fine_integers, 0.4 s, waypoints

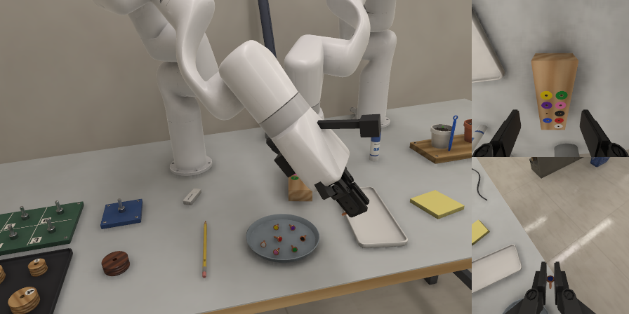R 636 -214 172, 45 44 -78, 68 -73 -3, 11. L 324 -111 74, -22 13 -97, -50 -87 0, 82. Camera 1022 -535 482, -85 31 -43, 37 92 -8
63646,-21391,17170,-25488,-9830,-8872,1064,32427,-11050,7449,-29455,7887,3868,8199

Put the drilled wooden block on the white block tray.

63578,-20076,17934,-22676,-11612,-9468,42,36607,-14127,7001,-29459,7899,3861,8198
